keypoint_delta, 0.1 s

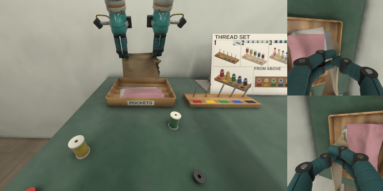R 56 67 450, -1 92 39, 0 39 -92, 0, tips 0 -4 145, 12 -4 145, -12 4 148. L -82 70 451, 2 93 38, 0 -38 93, 0, tips 0 4 142, 12 -6 145, -12 -7 145. Base. Head 3 32. Camera 258, 0 53 85, 100 0 0

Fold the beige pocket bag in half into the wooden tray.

R500506515500498506500499506t500524485i500485491m500476487 L500507514500496507500497507t500484491i500514493m500515493 B500500500
